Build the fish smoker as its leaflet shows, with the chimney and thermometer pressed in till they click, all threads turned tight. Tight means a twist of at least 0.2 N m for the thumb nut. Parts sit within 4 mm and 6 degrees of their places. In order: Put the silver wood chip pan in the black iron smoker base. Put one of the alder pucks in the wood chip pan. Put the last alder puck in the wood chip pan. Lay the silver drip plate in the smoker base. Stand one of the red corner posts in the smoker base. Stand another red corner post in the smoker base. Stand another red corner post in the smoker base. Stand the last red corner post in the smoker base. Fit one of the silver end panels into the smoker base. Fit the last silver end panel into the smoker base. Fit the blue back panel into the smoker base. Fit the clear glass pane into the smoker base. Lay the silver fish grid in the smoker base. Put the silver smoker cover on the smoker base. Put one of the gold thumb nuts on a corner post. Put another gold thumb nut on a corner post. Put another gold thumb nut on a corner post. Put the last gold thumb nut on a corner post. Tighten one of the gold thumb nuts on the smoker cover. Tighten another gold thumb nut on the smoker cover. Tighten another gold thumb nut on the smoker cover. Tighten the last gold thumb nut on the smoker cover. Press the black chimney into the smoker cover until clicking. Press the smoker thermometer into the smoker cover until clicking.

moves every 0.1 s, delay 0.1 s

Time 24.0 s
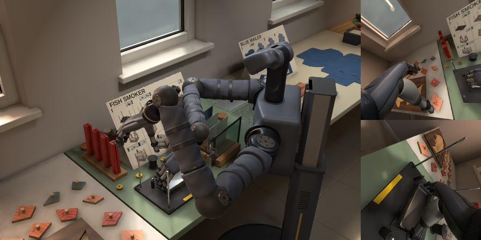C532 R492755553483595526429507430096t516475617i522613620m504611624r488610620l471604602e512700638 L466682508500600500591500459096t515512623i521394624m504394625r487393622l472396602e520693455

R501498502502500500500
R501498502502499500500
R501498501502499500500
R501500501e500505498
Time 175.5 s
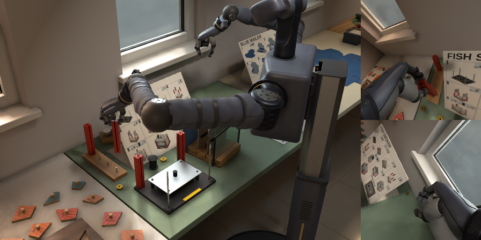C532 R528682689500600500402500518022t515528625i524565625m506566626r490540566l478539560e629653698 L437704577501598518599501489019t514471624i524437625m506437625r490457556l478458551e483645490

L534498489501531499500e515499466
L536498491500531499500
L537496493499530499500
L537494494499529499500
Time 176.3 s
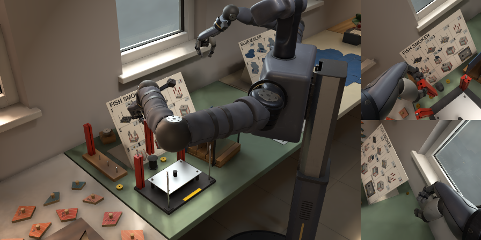C532 R528682689500600500402500518022t515528625i524565625m506566626r490540566l478539560e629653698 L470699570515599509553500415019t514471624i524437625m506437625r490457556l478458551e494646468

L543481495499530499500e504497495
L543478495500531499500e503494497
L544475494500531499500
L544473493500530499500
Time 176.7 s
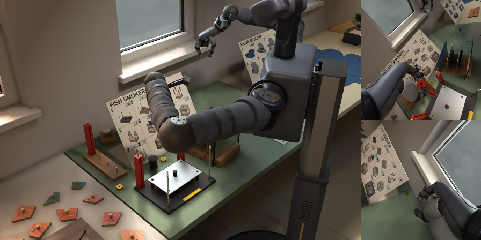C532 R528682689500600500402500518022t515528625i524565625m506566626r490540566l478539560e629653698 L489691567516599501510499401019t514471624i524437625m506437625r490457556l478458551e497644465

L543472492500530499500
L543472492499531499500
L542475492499530499500e493492511
L541478492500528498500e494490512
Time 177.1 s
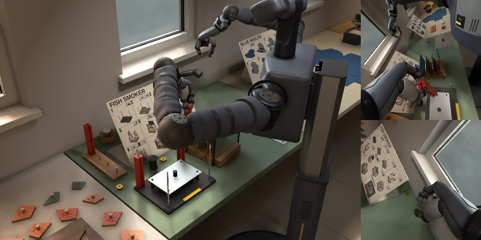C532 R528682689500600500402500518022t515528625i524565625m506566626r490540566l478539560e629653698 L508679563514599494465499406019t515471624i524437625m506437625r490457556l478458551e496643466

L536484492500524498500
L530491493499521498500
L523499495499516498500
L517508496500512499500
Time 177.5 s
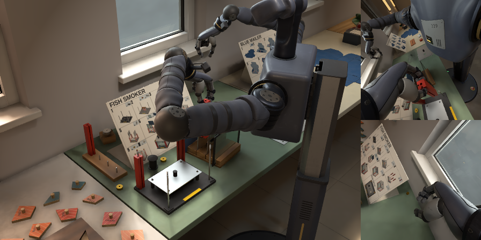C532 R528682689500600500402500518022t515528625i524565625m506566626r490540566l478539560e629653698 L522674560513599489436500424019t515471624i524437625m506437625r490457556l478458551e493640471

L510513497500508499500
L505514499
L502509500500501500500
L501503500
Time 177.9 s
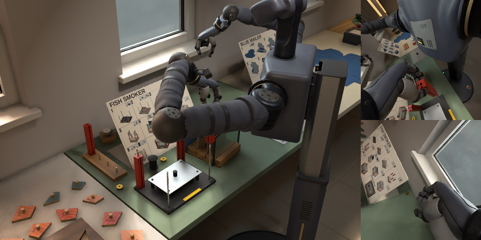C532 R528682689500600500402500518022t515528625i524565625m506566626r490540566l478539560e629653698 L526680559512598488429500430019t514471624i524437625m506437625r490457556l478458551e492642473

hold
hold
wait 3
L500500500
L500502500
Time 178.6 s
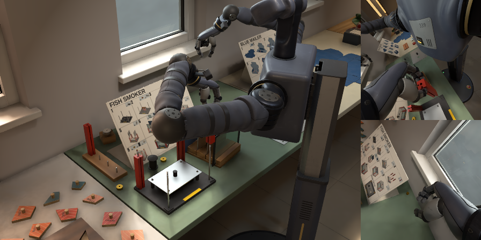C532 R528682689500600500402500518022t515528625i524565625m506566626r490540566l478539560e629653698 L526680559512599488428500430019t514471624i524437625m506437625r490457556l478458551e491642473

L500504499
L500505499
L500505499
L500504499
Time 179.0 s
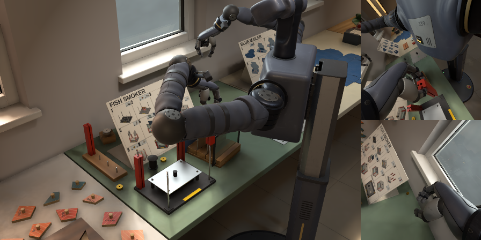C532 R528682689500600500402500518022t515528625i524565625m506566626r490540566l478539560e629653698 L526682559512599488428500430019t514471624i524437625m506437625r490457556l478458551e492643472

L500504500
L500504500
L501504500e500499501
L501504500e501497500
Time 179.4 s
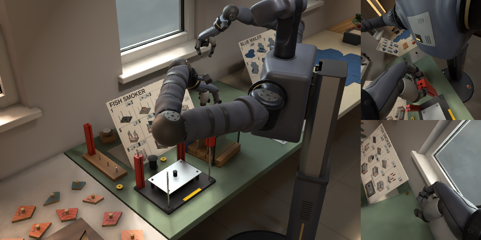C532 R528682689500600500402500518022t515528625i524565625m506566626r490540566l478539560e629653698 L526684559512599488428500430019t514471624i524437625m506437625r490457556l478458551e491644472

L500503500
hold
hold
hold
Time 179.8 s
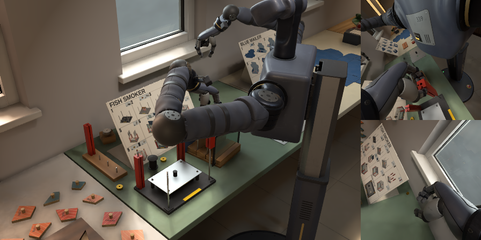C532 R528682689500600500402500518022t515528625i524565625m506566626r490540566l478539560e629654698 L526685559512599488428500430019t514471624i524437625m506437625r490457556l478458551e492644472

L500500500
L501502500500498500500
L501503500
L500504499
L500505500
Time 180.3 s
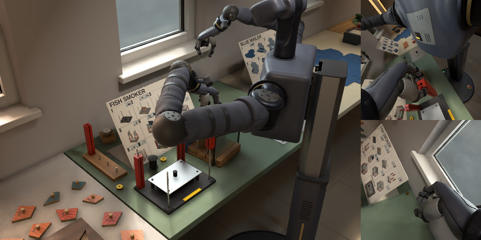C532 R528682689500600500402500518022t515528625i524565625m506566626r490540566l478539560e629654698 L526686559512599488430500429019t514471624i524437625m506437625r490457556l478458551e492644472

L500505500
L500505500
L500499500
hold
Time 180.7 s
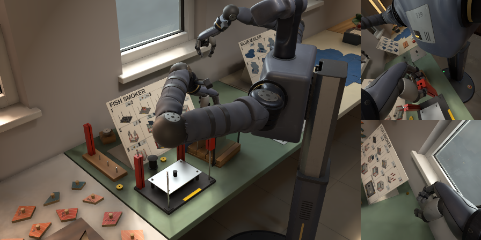C532 R528682689500600500402500518022t515528625i524565625m506566626r490540566l478539560e629654698 L526688559512599488430500429019t515471624i524438625m506437625r490457556l478458551e492645471

hold
hold
hold
hold
hold
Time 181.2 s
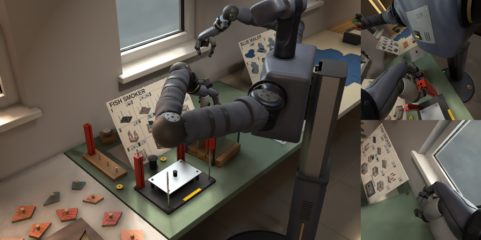C532 R528682689500600500402500518022t515528625i524565625m506566626r490540566l478539560e629654698 L526687559512599488430500429019t515471624i524438625m506437625r490457556l478458551e492645472

L500501499
L500502499500499500500
L501504499
L501506499
L499499500
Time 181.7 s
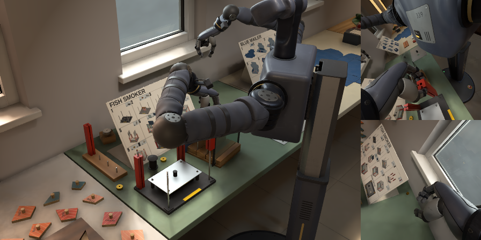C532 R528682689500600500402500518022t515528625i524565625m506566626r490540566l478539560e629654698 L526688559512599488430500428019t515471624i524438625m506437625r490457556l478458551e492645471

hold
L500500500
hold
hold
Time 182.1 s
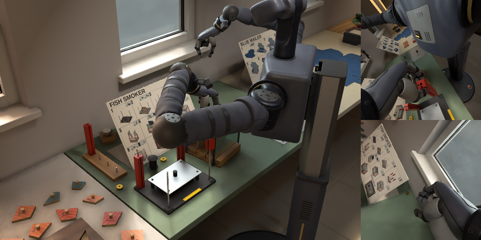C532 R528682689500600500402500518022t515528625i524565625m506566626r490540566l478539560e629654698 L526687559512599488430500428019t515471624i524438625m506437625r490457556l478458551e492645471

hold
hold
hold
L500501500
hold
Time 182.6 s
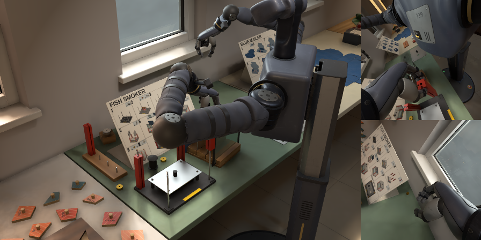C532 R528682689500600500402500518022t515528625i524565625m506566626r490540566l478539560e629654698 L526688559512599488430500428019t515471624i524438625m506437625r490457556l478458551e492645471

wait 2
L500500500
L500498500
L500499500
L500498500
L499498499
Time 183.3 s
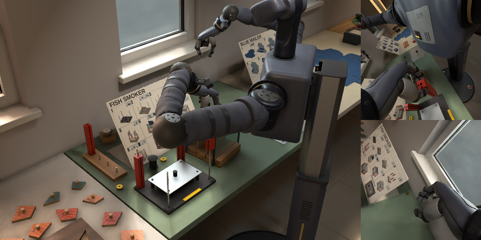C532 R528682689500600500402500518022t515528625i524565625m506566626r490540566l478539560e629654698 L526687559512599488430500428019t515471624i524438625m506437625r490457556l478458551e492645471

hold
L500500500
L500501500
hold
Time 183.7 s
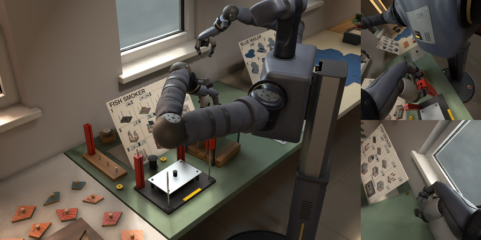C532 R528682689500600500402500518022t515528625i524565625m506566626r490540566l478539560e629654698 L526687559512599488430500428019t515471624i524438625m506437625r490457556l478458551e492645471

L501501500
L501501500
L500502499
L500501499
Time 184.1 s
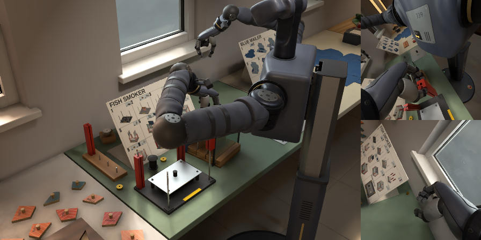C532 R528682689500600500402500518022t515528625i524565625m506566626r490540566l478539560e629654698 L526687559512599488430500428019t515471624i524438625m506437625r490457556l478458551e492646471

L500500500
L499499501
L499500501
hold
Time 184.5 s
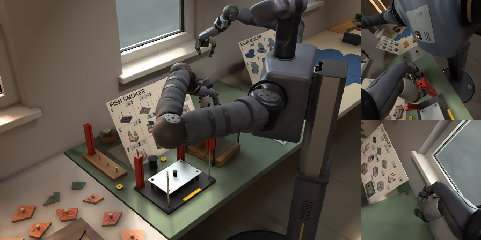C532 R528682689500600500402500518022t515528625i524565625m506566626r490540566l478539560e629654698 L526687559512599488430500428019t515471624i524438625m506437625r490457556l478458551e492646471

L500501499
L500502499
hold
L501500501
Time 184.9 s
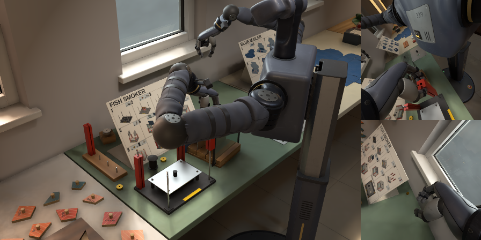C532 R528682689500600500402500518022t515528625i524565625m506566626r490540566l478539560e629654698 L526688559512599488430500428019t515471624i524438625m506437625r490457556l478458551e492646471

L501500502
L500500502
L501498500
L502498499
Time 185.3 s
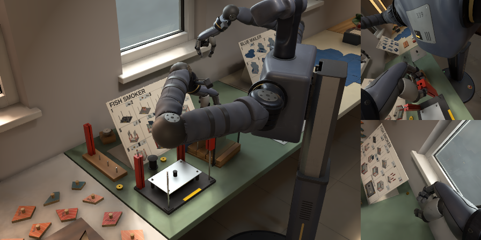C532 R528682689500600500402500518022t515528625i524565625m506566626r490540566l478539560e629654698 L526687559512599488430500428019t515471624i524438625m506437625r490457556l478458551e492646472

hold
L501498498
L500498498
L500499499
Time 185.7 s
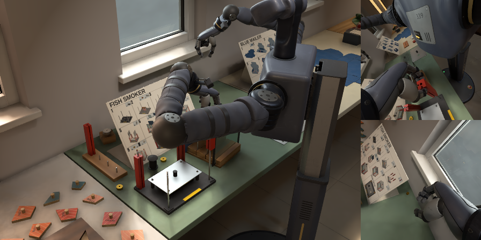C532 R528682689500600500402500518022t515528625i524565625m506566626r490540566l478539560e629654698 L527687559512599488430500428019t515471624i524438625m506437625r490457556l478458551e492645471

L500500499
L501501499
L501501500
L500501500
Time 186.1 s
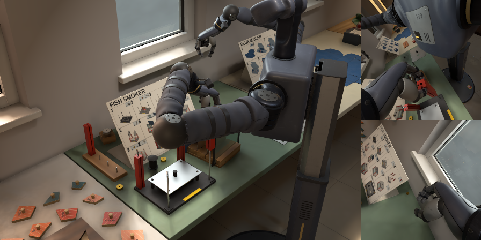C532 R528682689500600500402500518022t515528625i524565625m506566626r490540566l478539560e629654698 L527687558512599488430500428019t515471624i524438625m506437625r490457556l478458551e492646471

L500501500
L500501500
hold
L500502499
hold
L500501500
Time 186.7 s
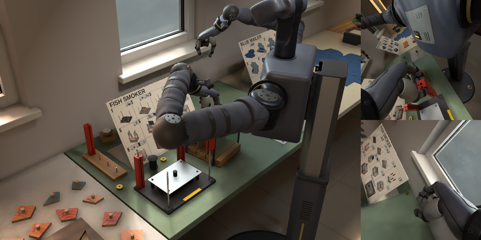C532 R528682689500600500402500518022t515528625i524565625m506566626r490540566l478539560e629654698 L527688558512599488430500428019t515471624i524438625m506437625r490457556l478458551e492646471

hold
L500500500
hold
L501501499
L500501500
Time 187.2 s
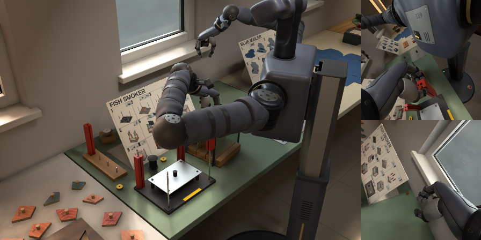C532 R528682689500600500402500518022t515528625i524565625m506566626r490540566l478539560e629654698 L527688558512599488430500428019t515471624i524438625m506437625r490457556l478458551e492646471

hold
L499499500
L498499500
L498499500
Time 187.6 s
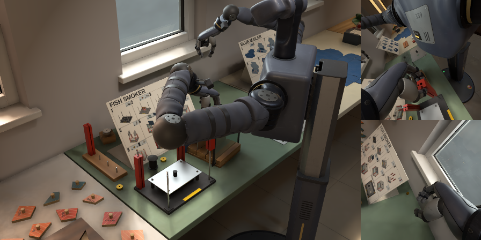C532 R528682689500600500402500518022t515528625i524565625m506566626r490540566l478539560e629654698 L527687558512599488430500428019t515471624i524438625m506437625r490457556l478458551e492646471

L499498499
hold
L500500499
hold
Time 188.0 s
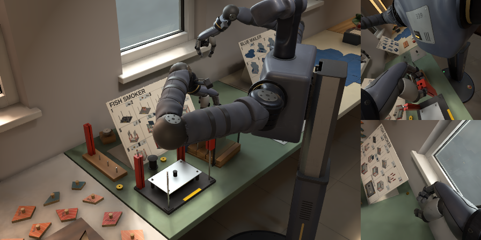C532 R528682689500600500402500518022t515528625i524565625m506566626r490540566l478539560e629654698 L526687558512599488430500428019t515471624i524438625m506437625r490457556l478458551e492646471

L500501500
L500501500
hold
L501501500
L500500500
L498500501
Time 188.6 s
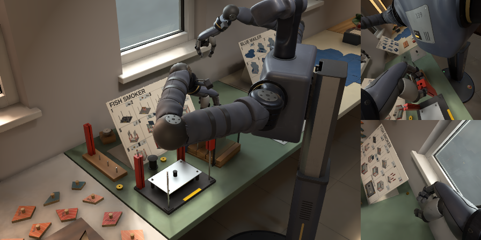C532 R528682689500600500402500518022t515528625i524565625m506566626r490540566l478539560e629654698 L526688558512599488430500428019t515471624i524438625m506437625r490457556l478458551e492646471

hold
L499499500
L499498501
hold
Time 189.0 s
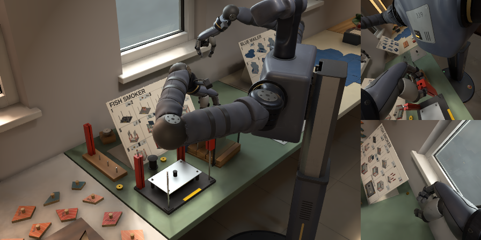C532 R528682689500600500402500518022t515528625i524565625m506566626r490540566l478539560e629654698 L526687559512599488430500428019t515471624i524438625m506437625r490457556l478458551e492646471

L500498502
L501498502
L501499501t501482494i499508498
hold
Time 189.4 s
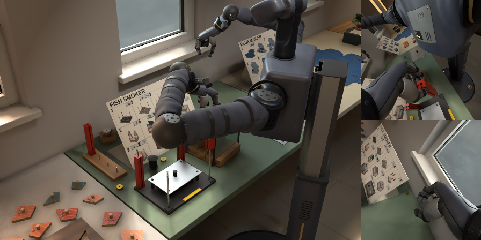C532 R528682689500600500402500518022t515528625i524565625m506566626r490540566l478539560e629654698 L526687559512599488430500428019t515471624i524438625m506437625r490457556l478458551e492646472

L500501499
L500502499
hold
L500501500
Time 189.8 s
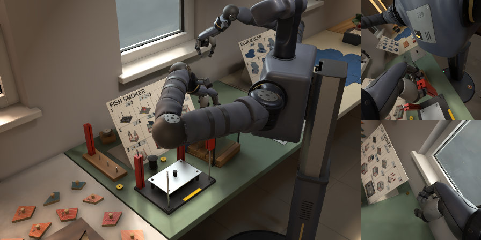C532 R528682689500600500402500518022t515528625i524565625m506566626r490540566l478539560e629654698 L526687559512599488430500428019t514471624i524437625m506437625r490457556l478458551e492646472

hold
L500500500
L501499500
hold
L500498501
L501498501
hold
